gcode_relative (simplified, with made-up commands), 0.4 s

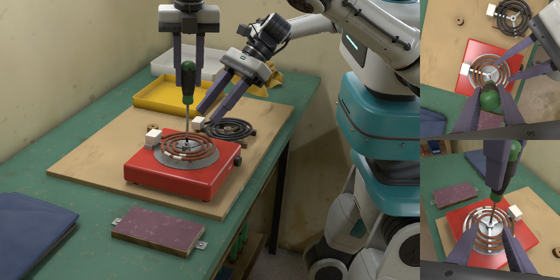R 467 13 166, 60 38 -70, 53 -85 0, 50. L 518 41 260, -1 -3 -100, -100 -5 1, 33. Base. Camera 510 1202 714, -4 -89 -46, -100 2 4

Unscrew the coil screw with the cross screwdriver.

T1 G91 G1 X0.1 Y0.2 Z-0.3 A-0.4 B0.4 C0.0 S40.2
T2 G91 G1 X1.6 Y4.7 Z31.0 A-0.4 B-1.1 C-4.3 S0.1
